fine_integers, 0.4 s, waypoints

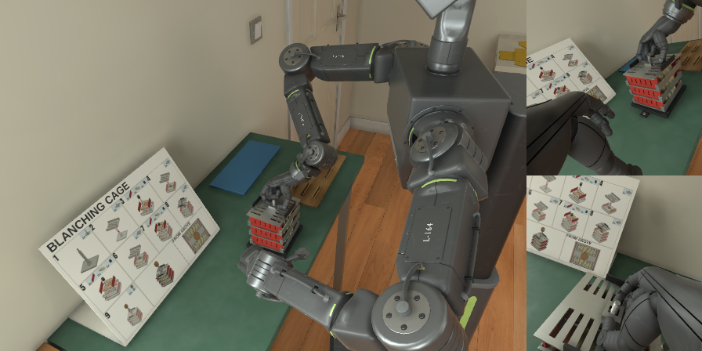R 411 -25 119, 17 38 -91, 92 -40 0, 10, tips 15 24 90, 16 54 92, 5 38 53, -9 36 47, -18 35 43. L 399 204 133, -15 -34 -93, -70 70 -14, 57, tips 15 0 104, 15 -82 105, 4 -56 99, -10 -43 90, -17 -34 74. Base. Camera 280 813 855, 15 -79 -59, -99 -14 -5
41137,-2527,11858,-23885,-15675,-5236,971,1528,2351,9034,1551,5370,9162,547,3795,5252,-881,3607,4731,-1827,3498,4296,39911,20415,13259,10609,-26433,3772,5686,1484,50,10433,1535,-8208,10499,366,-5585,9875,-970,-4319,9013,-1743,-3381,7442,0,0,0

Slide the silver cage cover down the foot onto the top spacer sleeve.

41156,-2444,11773,-23897,-15676,-5218,0,1679,3060,8819,1662,4534,8754,548,3797,5245,-852,3588,4714,-1773,3412,4357,39915,20443,13261,10610,-26434,3766,8060,1283,1010,10333,1812,-8885,10404,363,-8920,10503,-1042,-8958,10178,-2326,-8528,8748,7,-3,4
